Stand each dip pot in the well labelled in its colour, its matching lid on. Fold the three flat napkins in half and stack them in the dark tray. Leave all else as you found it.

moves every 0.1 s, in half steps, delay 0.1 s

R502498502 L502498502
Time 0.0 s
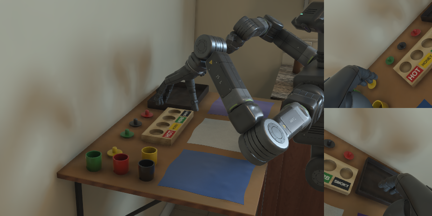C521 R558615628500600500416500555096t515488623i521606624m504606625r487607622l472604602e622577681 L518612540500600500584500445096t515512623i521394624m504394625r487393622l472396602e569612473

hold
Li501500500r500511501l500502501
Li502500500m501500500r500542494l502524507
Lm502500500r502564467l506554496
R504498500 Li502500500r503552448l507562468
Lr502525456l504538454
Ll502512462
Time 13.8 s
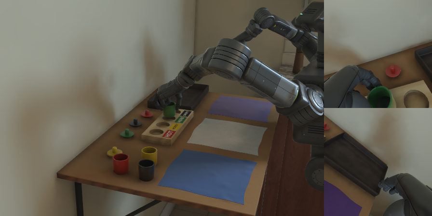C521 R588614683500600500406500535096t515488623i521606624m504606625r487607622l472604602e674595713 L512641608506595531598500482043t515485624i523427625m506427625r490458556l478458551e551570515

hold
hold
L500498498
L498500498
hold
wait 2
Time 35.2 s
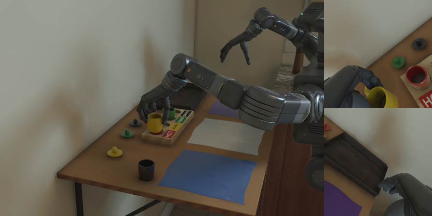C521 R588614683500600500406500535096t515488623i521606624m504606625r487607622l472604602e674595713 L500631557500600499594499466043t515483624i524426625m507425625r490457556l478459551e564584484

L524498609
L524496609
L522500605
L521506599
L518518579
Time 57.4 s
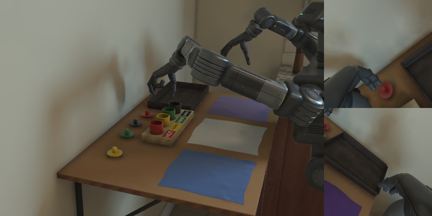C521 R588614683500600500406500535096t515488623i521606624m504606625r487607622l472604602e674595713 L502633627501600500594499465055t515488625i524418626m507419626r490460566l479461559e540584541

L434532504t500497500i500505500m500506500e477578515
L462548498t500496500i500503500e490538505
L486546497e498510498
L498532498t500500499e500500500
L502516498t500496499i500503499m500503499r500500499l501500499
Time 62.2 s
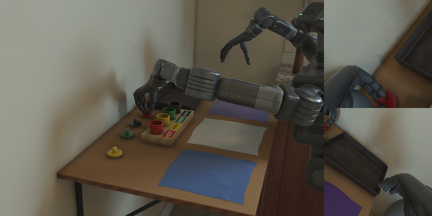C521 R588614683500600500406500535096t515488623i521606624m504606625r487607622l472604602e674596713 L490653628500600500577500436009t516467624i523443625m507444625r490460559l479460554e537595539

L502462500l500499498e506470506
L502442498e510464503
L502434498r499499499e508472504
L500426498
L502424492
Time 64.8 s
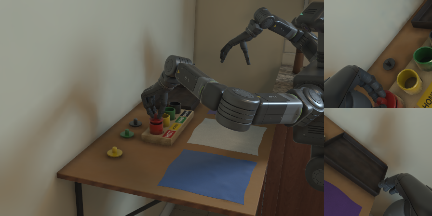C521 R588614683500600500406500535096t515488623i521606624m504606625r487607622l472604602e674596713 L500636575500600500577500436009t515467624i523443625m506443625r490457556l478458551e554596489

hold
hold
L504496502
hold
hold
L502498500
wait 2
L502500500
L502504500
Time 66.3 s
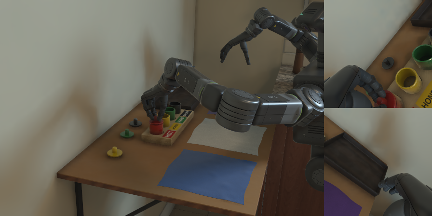C521 R588614683500600500406500535096t515488623i521606624m504606625r487607622l472604602e674596713 L500638575500600500577500436009t515467624i523443625m506443625r490457556l478458551e554597489

L502506500
L502504500
hold
Lt501491497i500504499
Lt501489497m500506497
Li499505499m500507497
Lt500494498i499502499m500503498
Lt499500500i499500500m499500500
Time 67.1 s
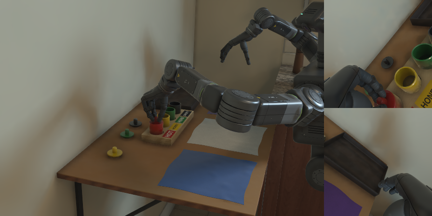C521 R588614683500600500406500535096t515488623i521606624m504606625r487607622l472604602e674596713 L500639575500600500577500436009t515467624i524443625m507444625r490457556l478458551e554597489

Lt500501500i500499500m500499500
Lt500502500i500498500m500498500
Lt500502500i500497500m500497500
Lt500503500i500497500m500497500
Lt500509500i500491500m500489500r500501502l500501503
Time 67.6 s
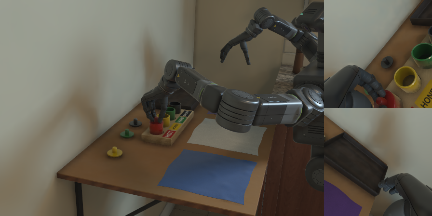C521 R588614683500600500406500535096t515488623i521606624m504606625r487607622l472604602e674596713 L500639575500600500577500436015t515470624i523440625m506440625r490457556l478458551e554597489

Lt500511500i500491500m500489500r500502506
Lt500511500i500492500r500501505l501502506
Lt500505500r500501503l501501503
Lt500499500i500497500r500500502l500500502
Lt500496500r500500502l500500502
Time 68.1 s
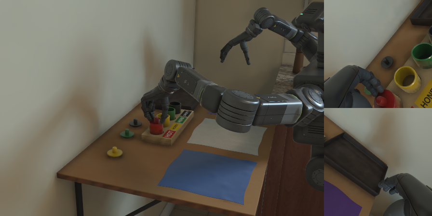C521 R588614683500600500406500535096t515488623i521606624m504606625r487607622l472604602e674596713 L500639575500600500577500436036t515480624i523430625m506430625r490459562l478460556e554597489

Lr500500502
Li500500501r500500502
Li500501500r500500502l500500502
Lr500500502
hold
L502496500r500501501
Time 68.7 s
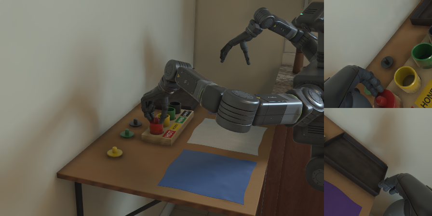C521 R588614683500600500406500535096t515488623i521606624m504606625r487607622l472604602e674596713 L500639575500600500577500436032t515477624i523430625m506430625r490459565l478460559e554597489

L502484500
L502468500
L498446496e498494504
L489438487
L466452466
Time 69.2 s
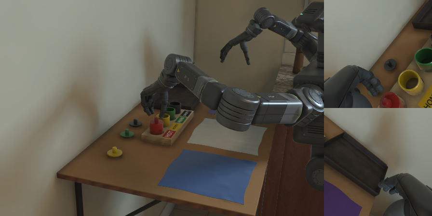C521 R588614683500600500406500535096t515488623i521606624m504606625r487607622l472604602e674596713 L499632574500600500577500436032t515477624i523430625m506430625r490460566l478460559e554596490

L441472445
L426490430
L422496426
L424498426
L424500428
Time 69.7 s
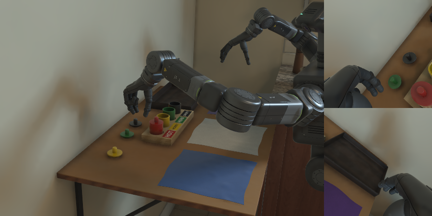C521 R588614683500600500406500535096t515488623i521606624m504606625r487607622l472604602e674596713 L483628559501600500576499436032t515477624i523430625m506430625r490460566l478460559e554597489

L424502430
L428510434
L441536445
L460566460
L481578479e500516496
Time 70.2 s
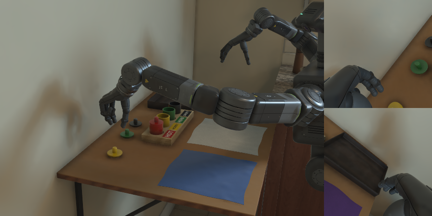C521 R588614683500600500406500535096t515488623i521606624m504606625r487607622l472604602e674596713 L467635545501600500576499435032t515477624i523430625m506430625r490460566l478460559e552598492

L496572492e502510494
L502556500e502504496
L504540502e504504496
L502520502
hold
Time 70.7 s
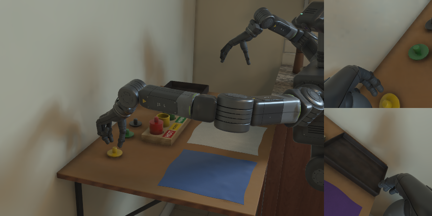C521 R588614683500600500406500535096t515488623i521606624m504606625r487607622l472604602e674596713 L466648543500600500577500436032t515477624i523430625m506430625r490460566l478460559e552600491

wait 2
L504496500
L504496500
L504502500
L502510500
L502520498
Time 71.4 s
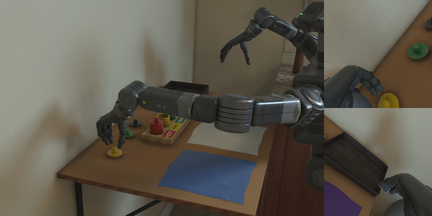C521 R588614683500600500406500535096t515488623i521606624m504606625r487607622l472604602e674596713 L466650543500600500577500436032t515477624i523430625m506430625r490460566l478460559e552600491

L502522498
L504516498
L504508500
hold
hold
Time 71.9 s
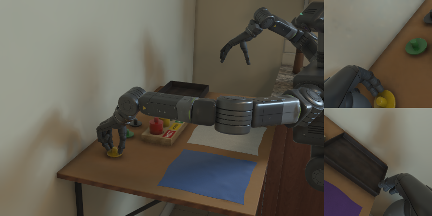C521 R588614683500600500406500535096t515488623i521606624m504606625r487607622l472604602e674596713 L466653543500600500577500436032t515477624i523430625m506430625r490460566l478460559e552601490

hold
Lt500498500i500502500m500502500
Lt500496500i500504500m500504500
Lt500496500m500504500
Lt500496500i500504500m500504500
Lt500496500i500504500m500504500
Lt500496500i500504500m500504500
Lt500496500i500504500m500504500
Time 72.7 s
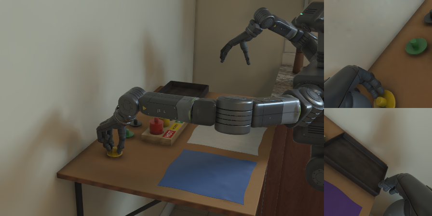C521 R588614683500600500406500535096t515488623i521606624m504606625r487607622l472604602e674596713 L466653543500600500577500436020t515471624i523436625m506436625r490460566l478460559e552601490

Lt500496500i500504500m500504500
Lt500496500i500504500m500504500
Lt500496500i500504500m500505500
Lt500498500i500504500m500505500
Li500501500m500501500
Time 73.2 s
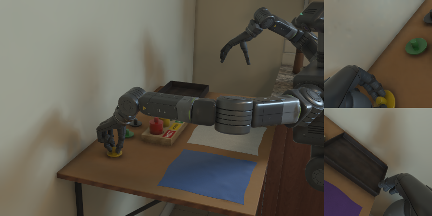C521 R588614683500600500406500535096t515488623i521606624m504606625r487607622l472604602e674596713 L466653543500600500577500436011t515467625i524441625m506441626r490460566l478460559e552601490

Lt500493498i500502499m500502499r500500499l501500499
Lt501487496i499504498m500504497r500500497l501500497
Lt501487496i499505498
Lt501487496i499506498m500506497r500500497
Lr500500497l501500498
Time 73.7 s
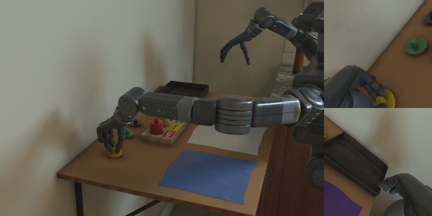C521 R588614683500600500406500535096t515488623i521606624m504606625r487607622l472604602e674596713 L466653543500600500577500436008t515465624i524442625m507442625r490460562l479460556e552601491

Ll501499498
Lr500500497l500499498
Lr500500497l500500498
L502488500
L502474500r500499498l500500498
L502454502
L504436502
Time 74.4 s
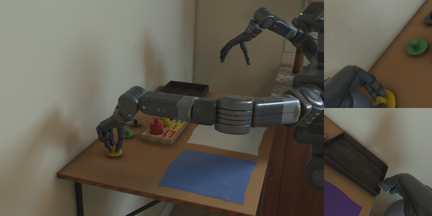C521 R588614683500600500406500535096t515488623i521606624m504606625r487607622l472604602e674596713 L466651543500600500577500436008t515465624i524442625m507442625r491460558l479460553e552600491

L504424502r499499499l500499499
L504418502
L513420511
L526428529r500499499l500499499
L545446550
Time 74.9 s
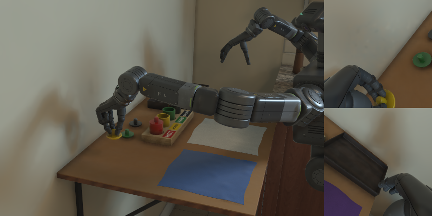C521 R588614683500600500406500535096t515488623i521606624m504606625r487607622l472604602e674596713 L467634544500600500577500436008t515465624i524442625m507442625r490459557l478459552e553594492

L560468569
L570488578
L575496582
L575498584
L575496584
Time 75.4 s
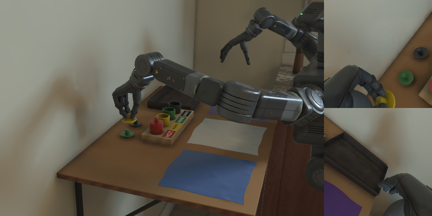C521 R588614683500600500406500535096t515488623i521606624m504606625r487607622l472604602e674596713 L481629561500600500577500436008t515465624i524442625m507442625r490458556l478458551e554591491

L575496582
L575496582
L575496584
L573496582
L566506573e490476533
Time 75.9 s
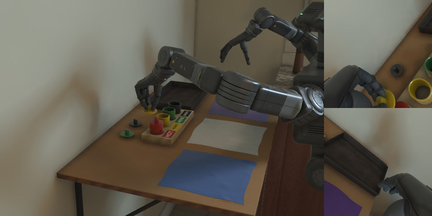C521 R588614683500600500406500535096t515488623i521606624m504606625r487607622l472604602e674596713 L498629581500600500577500436008t515465624i524442625m507442625r490458556l478458551e553584497

L551520555e489488527
L534532534
L517534515
L506524504
L502512498t502488496r500499499
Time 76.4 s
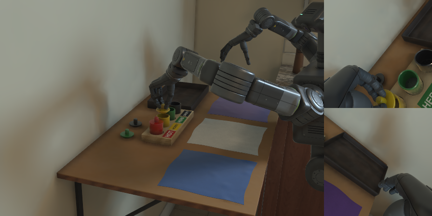C521 R588614683500600500406500535096t515488623i521606624m504606625r487607622l472604602e674596713 L507635592500600500577500436008t515465624i524442625m507442625r490458556l478458551e551582501

hold
L502498500
hold
hold
L500502498
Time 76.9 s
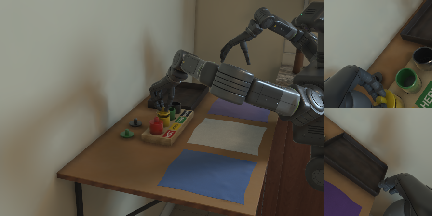C521 R588614683500600500406500535096t515488623i521606624m504606625r487607622l472604602e674596713 L507636592500600500577500436008t516465624i524442625m507442625r490457556l478458551e551583501

L500504498
L500508498
L502508500
L502508500
L502508500
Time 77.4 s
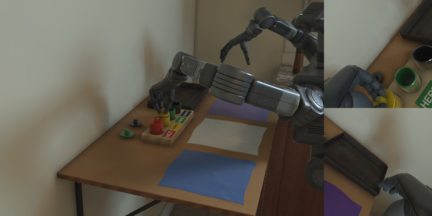C521 R588614683500600500406500535096t515488623i521606624m504606625r487607622l472604602e674596713 L507638591500600500577500436008t516465624i524442625m507442625r490457556l478458551e551583501

L502508500
L502508498
hold
hold
hold
Lt501491497i499505498m499505498
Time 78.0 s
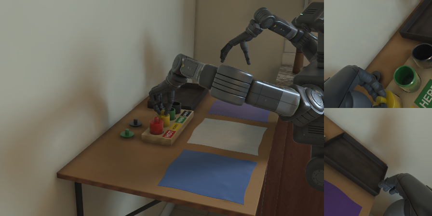C521 R588614683500600500406500535096t515488623i521606624m504606625r487607622l472604602e674596713 L507639591500600500577500436008t516465624i524442625m506442625r490457556l478458551e551584501

Lt500497499i500502499m500502499
Lt500501500i500499500m500499500
Lt500501500i500498500m500498500
Lt500502500i500498500m500498500
Lt500502500i500497500m500497500
L502500500t500506500i500494500m500494500r500501501l500501501
Lt499512500i500488500m500491500r500501502l501503503
Lt499514500i500488500r500501505l501502505
Lt499512500i499490500r500501504l500501503
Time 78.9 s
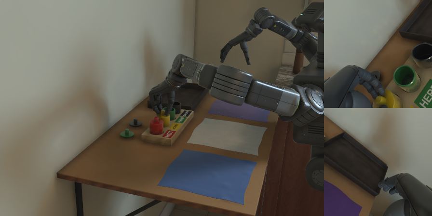C521 R588614683500600500406500535096t515488623i521606624m504606625r487607622l472604602e674596713 L507640591500600500577500436026t515473624i524432625m506433625r490458557l478460552e551584501

Lt500503500i499494500r500501507l500499504
Lt500498501i499499501m500498501l500501504
Lt500496500i500503500m500497501r500501505l501501504
Lt500497500i500505500r500500502
Lm500497501
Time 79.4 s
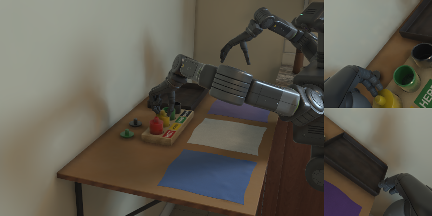C521 R588614683500600500406500535096t515488623i521606624m504606625r487607622l472604602e674596713 L507640591500600500577500436034t515478624i523427625m506431625r490460565l479461559e551584501

hold
hold
L502486500m500498501
L502470498
L498448498
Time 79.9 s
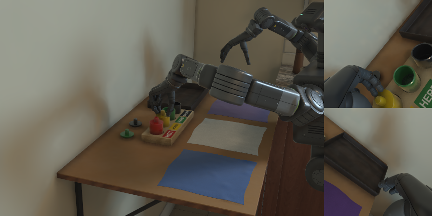C521 R588614683500600500406500535096t515488623i521606624m504606625r487607622l472604602e674596713 L507639591500600500577499436033t515477624i523430625m506429626r490460566l479461559e551583501

L488436495m500501500
L457448484
L426470474
L406490467
L400496467
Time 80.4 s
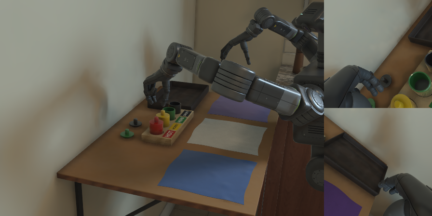C521 R588614683500600500406500535096t515488623i521606624m504606625r487607622l472604602e674596713 L497628588500600500577499436033t515477624i523430625m506429626r490460566l479461559e551582502

L402504465e479520521
L408512467
L428538474
L449564483
L475578491
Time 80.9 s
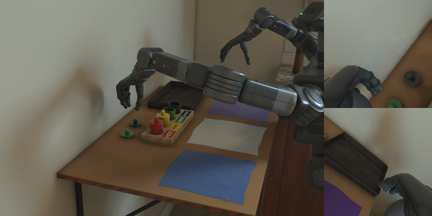C521 R588614683500600500406500535096t515488623i521606624m504606625r487607622l472604602e674595713 L476633581501600500576499436033t515477624i523430625m506429626r490460566l479461559e546587507

L492574494
L502556498
L504536500
L504518500
L502506500
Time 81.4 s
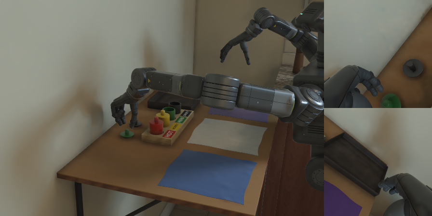C521 R588614683500600500406500535096t515488623i521606624m504606625r487607622l472604602e674595713 L474648580500600500577500436033t515477624i523430625m506429626r490460566l479461559e545591507

hold
hold
hold
L502506500
L502516500
L502524500
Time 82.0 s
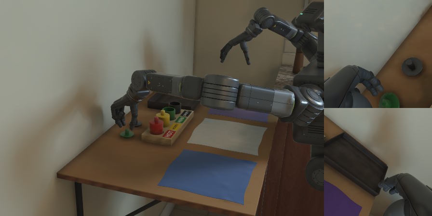C521 R588614683500600500406500535096t515488623i521606624m504606625r487607622l472604602e674595713 L473649580500600500577500436033t515477624i523430625m506429626r490460566l479461559e545591507

L502522500
L502512500
hold
hold
Lt500498500i500502500m500504499
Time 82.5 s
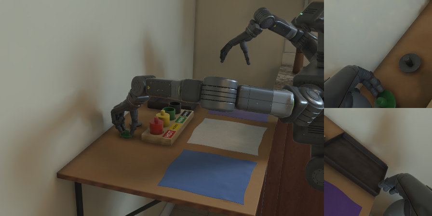C521 R588614683500600500406500535096t515488623i521606624m504606625r487607622l472604602e674595713 L473653580500600500577500436033t515477624i523430625m506429626r490460566l479461559e544592507

Lt500496500i500504500m500506499
Lm500505500
Lt500496500i500504500m500504500
Lt500497500i500504500m500504500
Lt500497500i500504500m500505500
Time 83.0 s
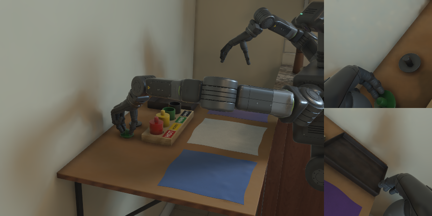C521 R588614683500600500406500535096t515488623i521606624m504606625r487607622l472604602e674595713 L473653580500600500577500436021t515472624i523435625m506436625r490460566l479461559e544592507

Lt500497500i500504500m500505500
Lt500496500i500504500m500505500
Li500504500m500505500
Lt500496500i500504500m500505500
Lt500501500i500504500m500501500
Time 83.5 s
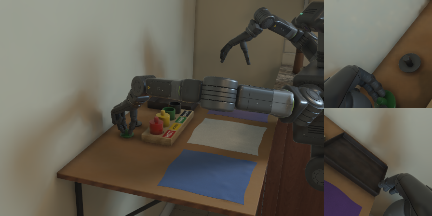C521 R588614683500600500406500535096t515488623i521606624m504606625r487607622l472604602e674595713 L473653580500600500577500436011t515468624i523441625m506443626r490460566l479461559e544592507

Li500504500m500499500
Lt500499500i500501500m500501499
Lt500492498i500501499m500504498
Lt501488497i499502499m500506498r500500497l500500498
Lt501491498m500505499l501500497
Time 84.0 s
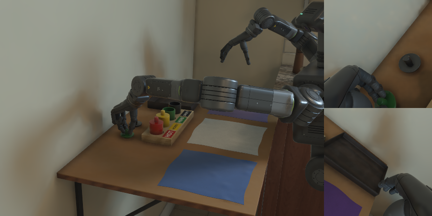C521 R588614683500600500406500535096t515488623i521606624m504606625r487607622l472604602e674595713 L473653580500600500577500436010t515467624i524443625m507444625r490460565l479461559e544592507

Lt500491498i499504499m499505498r500500497
Lr500500497l501499497
Lr500500497
L502498500t501490497m500505498l500500498
Lr500500497l500500498
hold
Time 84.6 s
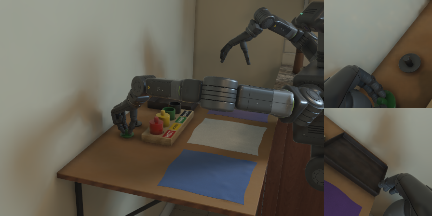C521 R588614683500600500406500535096t515488623i521606624m504606625r487607622l472604602e674595713 L473653580500600500577500436009t516467624i523443625m506444625r491460560l479460554e544592507

L502490500
L502478500t500491497r499499498l500499498
L502458502
L502440502
L504426502r500499499l500499499
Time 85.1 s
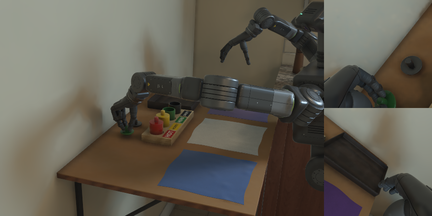C521 R588614683500600500406500535096t515488623i521606624m504606625r487607622l472604602e674595713 L473647580500600500577500436009t516467624i523443625m506444626r490459557l479459551e545590507

L504422500
L510424505
L523426515r500498499
L544440530
L566462545
